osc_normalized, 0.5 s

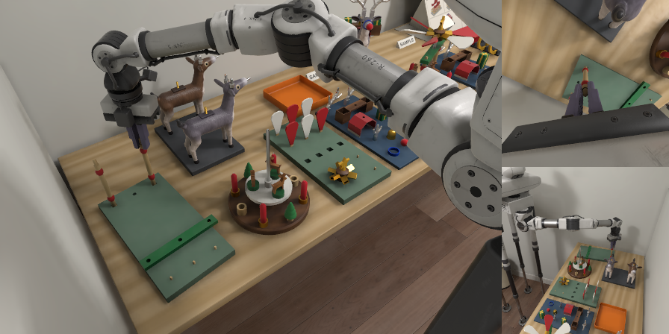R 768 410 153, 0 1 -100, -50 -87 -1, 10. Base. Camera 43 370 679, 71 -22 -67, -33 -94 -4

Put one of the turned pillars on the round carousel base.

[-0.039, -0.037, 0.186, 0.000, 0.001, 0.029, 1.00, 0.000, 0.000, 0.000]
